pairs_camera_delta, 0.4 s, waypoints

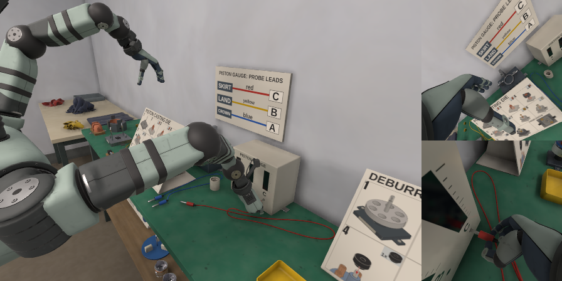R 161 234 832, 20 44 88, 46 75 -48, 2, tips 13 28 90, 15 48 92, 5 38 52, -9 37 47. L -223 -222 865, 0 93 37, -68 27 -68, 81, tips 13 10 103, 18 -89 104, 3 -89 105, -11 -90 102. Base. Camera 570, 0 -93 -38

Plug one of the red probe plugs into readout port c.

R: position x=+9 y=-3 z=+7 rotation rx=+1.0 ry=+0.7 rz=-1.4 grip=-2 thumb thumb_x=+4 thumb_y=+14 thumb_z=-7 index index_x=+3 index_y=-14 index_z=-8 middle middle_x=+0 middle_y=+0 middle_z=+0 ring ring_x=+0 ring_y=+0 ring_z=-1 | L: position x=+0 y=+0 z=+0
